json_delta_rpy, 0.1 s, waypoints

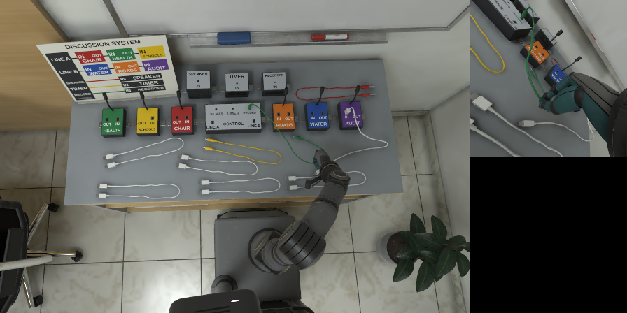R 359 -187 100, 0 -4 -100, 100 0 0, 0, tips 14 35 104, 19 41 105, 5 38 53. Base. Camera 113 136 1280, 23 -2 -97, -4 -100 2

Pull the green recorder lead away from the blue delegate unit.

{"arm": {"position": {"x": 0.8, "y": -0.4, "z": 0.0}, "rotation": {"roll": -0.2, "pitch": -0.2, "yaw": 0.3}, "grip": 0.05, "thumb": {"thumb_x": -1.8, "thumb_y": -10.8, "thumb_z": -0.1}, "index": {"index_x": -5.2, "index_y": 12.4, "index_z": 0.1}, "middle": {"middle_x": 0.0, "middle_y": -1.0, "middle_z": 7.1}}, "base": {"forward": 0.0, "left": 0.2, "turn_left": 0.0}}
